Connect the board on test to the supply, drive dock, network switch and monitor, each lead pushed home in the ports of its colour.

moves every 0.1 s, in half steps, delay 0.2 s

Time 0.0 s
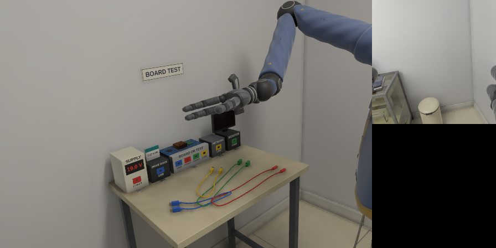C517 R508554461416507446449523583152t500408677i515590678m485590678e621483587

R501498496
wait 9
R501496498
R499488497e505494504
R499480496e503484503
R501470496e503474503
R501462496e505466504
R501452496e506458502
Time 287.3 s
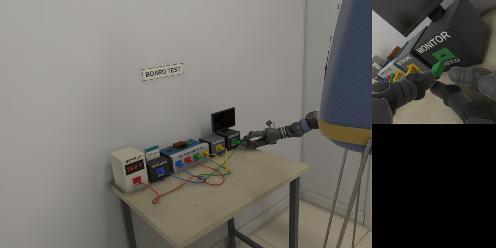C517 R563633590404520519528575560002t500491675i515527660m485505679e700574484

R499494496
hold
hold
hold
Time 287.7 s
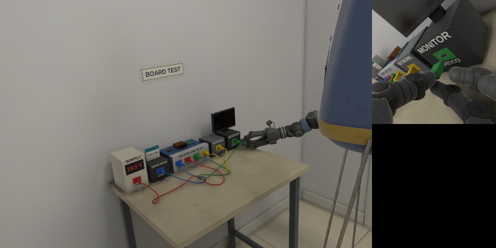C517 R563632590404520519528575560002t500491675i515527660m485505679e700574484

R500496500503502503500
R497498503
R496498507
R495496509
R494496506
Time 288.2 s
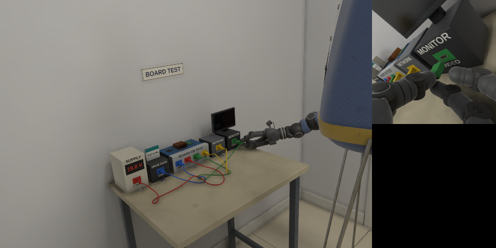C517 R563632591404519520527574561002t500491675i515527660m485505679e699575484

R494496505
R494496505
R494496505
R494494505
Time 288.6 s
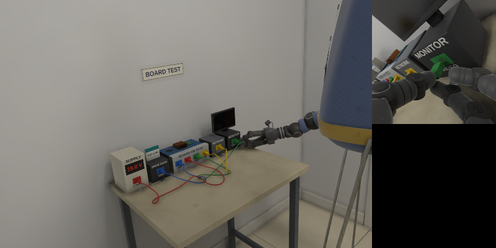C517 R562633593404519520527574561002t500491675i515527660m485505678e698575485

R494496505503500499500e486506506
Re484508503
R497496503
hold
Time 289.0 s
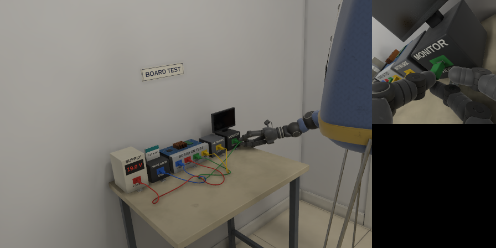C517 R561633593404519519527574562002t500491675i515527660m485504678e696576485

hold
R497496503
R494496505
R493496508
R491496510
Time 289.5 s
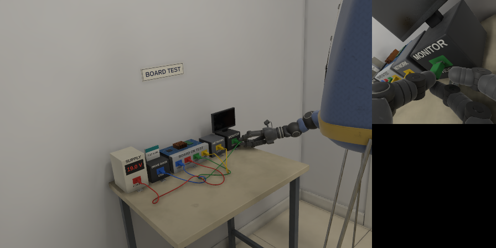C517 R561633594404519519527574562002t500491675i515527660m485504678e696576486

R490496512
R488496511
hold
hold
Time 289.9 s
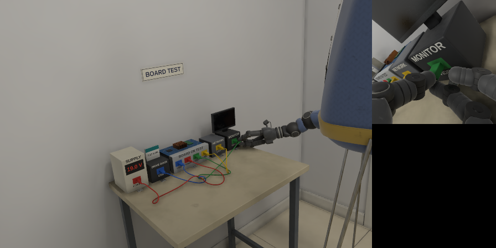C517 R560633595404519519527574562002t500491675i515527660m485503678e695576487

hold
R491494510
R488494511
R488494511
hold
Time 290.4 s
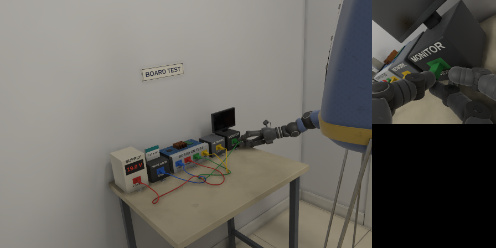C517 R560633595404520519527574562002t500491675i515527660m485503678e694576487

hold
R494494505
R498494499
R499494497
hold
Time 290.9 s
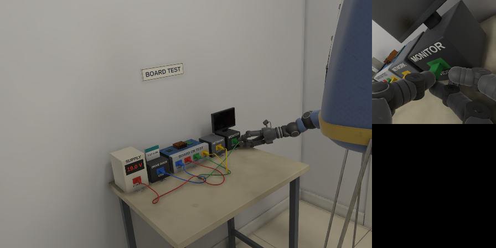C517 R560633595404520519527574562002t500491675i515527660m485503678e695576487

hold
Rt500499500m500520503
Rt500499500m500517502
Rt500499500m500517501
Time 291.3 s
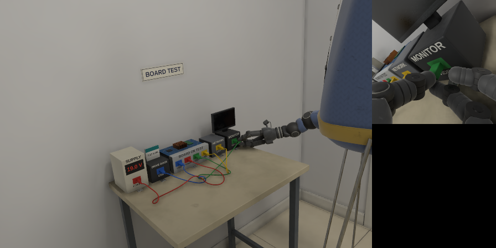C517 R560633595404519520527574562003t500491675i515527660m485506678e695576486

Rm500520501
Rt500501500m500518502
Rm500524502
Rm500527501
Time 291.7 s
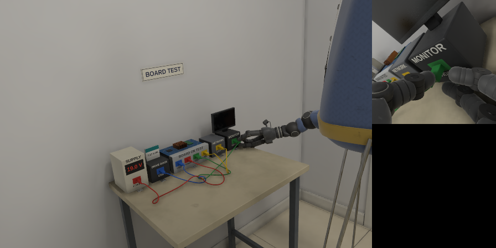C517 R560632595404519520528574562015t500490675i515527660m485528681e695576486

R503504497499500502500m500526500
hold
Rm500520500
R504508499m500516500
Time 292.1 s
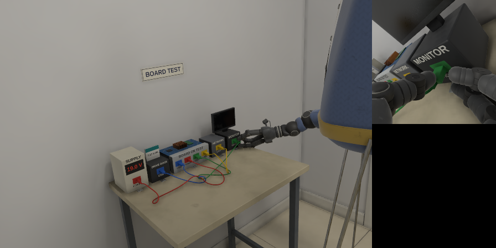C517 R559631595404519520527574562019t500491675i515527660m485538682e694577486

Rm500513500
Rm500511501
R513504498m500509501
R521500498m500508501
R526496498m500506500
R526490498m500505500
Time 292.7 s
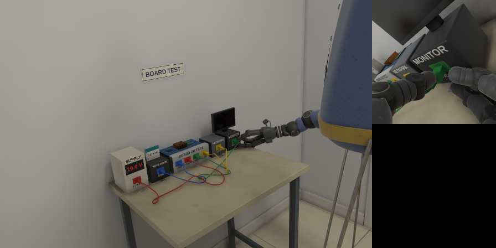C517 R561632595404519520528574562018t500491675i515527660m485536682e696576486

R526480496m500502500
R526470491m500497499
R517456486500500500500m500496498
R508444482m500497497
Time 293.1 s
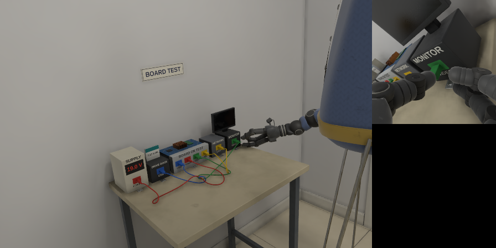C517 R566629595404519520527574562020t500491675i515527660m485540682e700574484

R485434468501500498500
R461432456499500496500m500501498e497516470
R433442439500500492500e477530466
R412456428500500492500e472532470
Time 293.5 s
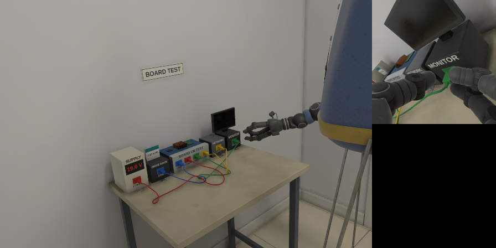C517 R565618590404521520529573561017t500491675i515527660m485535679e703575479

R397472419501500490500
R391486413501500490500
R390494411501500490500
R388498410501500490500
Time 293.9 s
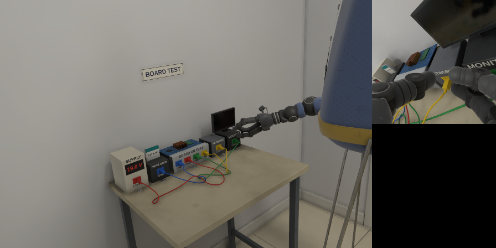C517 R547611576406528521534571561018t500491675i515527660m485536678e696582473

R388498410502500488500e445532489
R391498413502500488500
R396500417502500488500
R399498420501500490500
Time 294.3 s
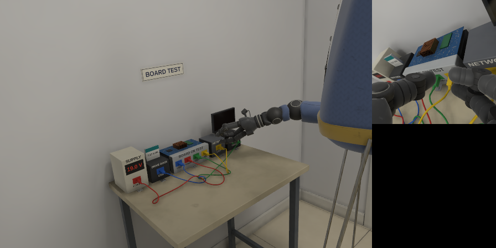C517 R523611557409535521540567562018t500491675i515527660m485537678e684589469

R405500422499500489500
R412504428500500492500e433526485
R421510439500500492500e439522487
R435518448500500494500e448518486
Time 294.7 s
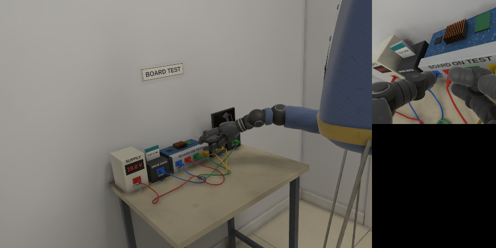C517 R503612541412542522546564562018t500491675i515527660m485537678e669596465

R451524463499500496500
R467530477501500496500
R480532491
R488530498
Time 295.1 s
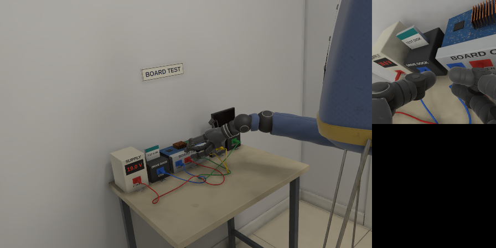C517 R490616532414546522548562562018t500491675i515527660m485537678e660599461

R494518500
hold
hold
hold
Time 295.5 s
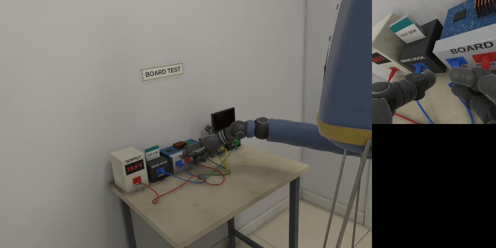C517 R487622532414546522549561562018t500491675i515527660m485537678e658600460

Rt500509495
hold
hold
hold
hold
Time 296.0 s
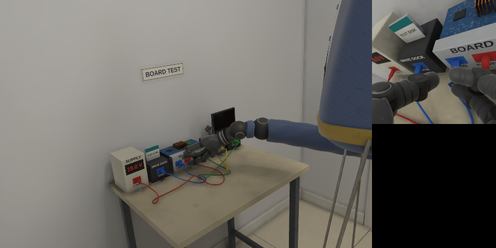C517 R487622532414546522549561562010t500499670i515527660m485537678e658600460

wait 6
R501500498
hold
hold
hold
R491504503
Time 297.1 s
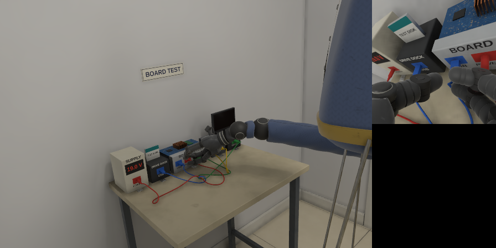C517 R487622532414546522549561562009t500500670i515527660m485537678e658600460

R481512509
R478510510
R485502508
R490496505
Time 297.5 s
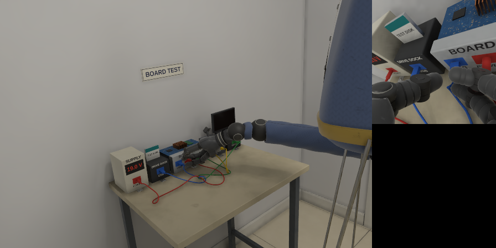C517 R484624534414546522549562562009t500500670i515527660m485536678e655601461

R492496504
R490496505
R489496507m500501501
R487496508m500504502
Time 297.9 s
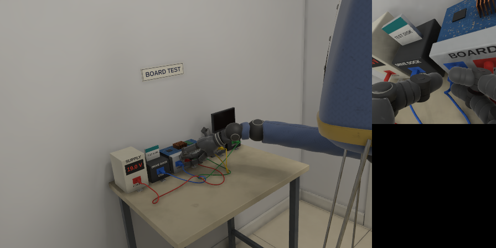C517 R483624535414546522549561562008t500500670i515527660m485535677e653601462

R487494508m500506503
R487492508m500509504
Rm500510504
Rm500510504
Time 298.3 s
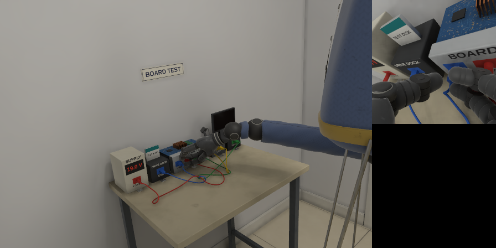C517 R483624535415548522550561561008t500500670i515527660m485534677e652601463

Rm500511504
Rm500511504
Rm500511504
R486496510m500511504
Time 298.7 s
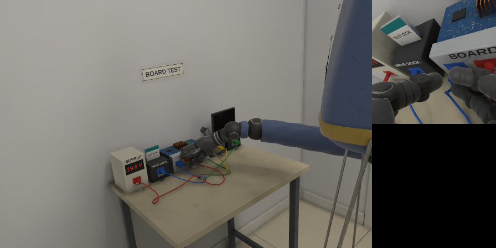C517 R483624535415548522550561561009t500500670i515527660m485536678e652601463

hold
R483496514m500511503
R481498515m500512503
R480496517
Rm500513503
hold
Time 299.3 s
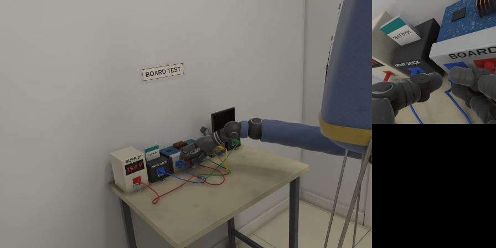C517 R483624535415549522551561560009t500500670i515527660m485536678e651601463

Rm500514503
R483496515
hold
Rt500483504i500513512m500510499
R491496510t500454507i500519516m500517500
R499494504t500455506m500520501e511496504
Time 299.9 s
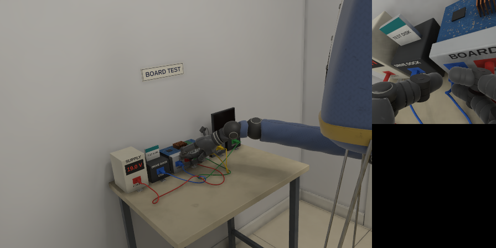C517 R482624535416549522551562560010t500500670i515528661m485537677e651601463

R509490499t500467502i500511507m500522503e520496502
R514486494i500507504m500522503
R518478483i500504502m500515501
R524464478i500501500
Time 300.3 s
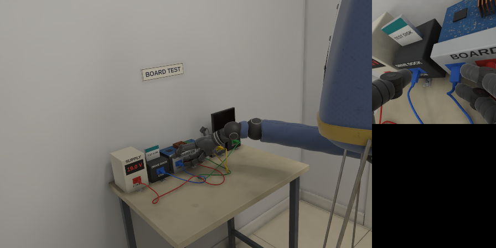C517 R483623535414547522550562561076t500451677i515549677m485552678e654600463

R525446472m500505499
R523432465m500494500
R528426452m500489500e533494496
R533424441m500490500
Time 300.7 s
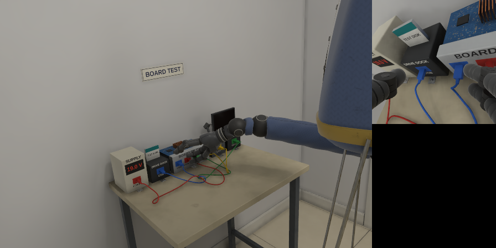C517 R487615531414546522549561562085t500448676i515551678m485562678e659600461

R536428438
R538432439
R535438444
R531446449m500499500
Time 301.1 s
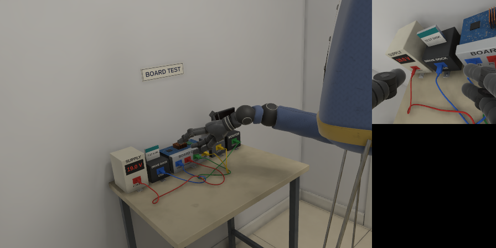C517 R495600519414546522549561562080t500448676i515551678m485552678e667599457

R517466467
hold
R499496497
hold
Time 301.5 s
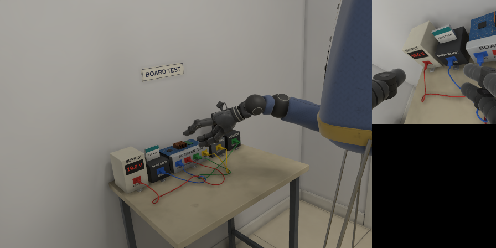C517 R500592511414546522549561562080t500448677i515551678m485551678e671598455

hold
hold
hold
hold
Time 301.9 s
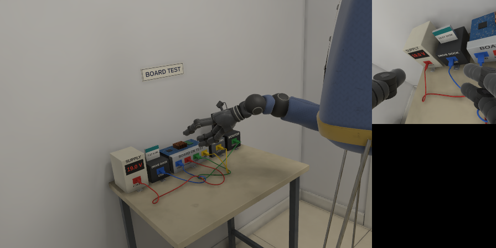C517 R500591511414546522549561562080t500448677i515551678m485551678e671598455

hold
hold
hold
hold
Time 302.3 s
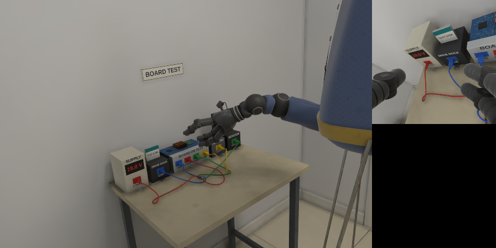C517 R500591511414546522549561562080t500448677i515551678m485551678e671598455

hold
hold
hold
hold
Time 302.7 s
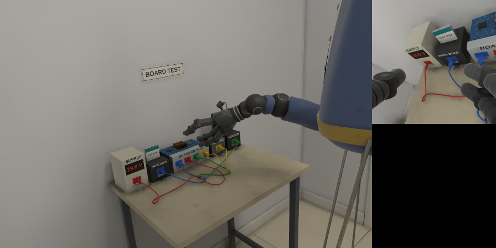C517 R500592511414546522549561562080t500448677i515551678m485551678e671598455

done
